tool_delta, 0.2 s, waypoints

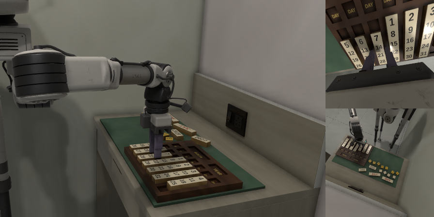R -2 383 876, 0 100 0, 37 0 -93, 30. Camera 437, 1 28 96, 100 -5 0

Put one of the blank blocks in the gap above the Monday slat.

R508483489500500499500
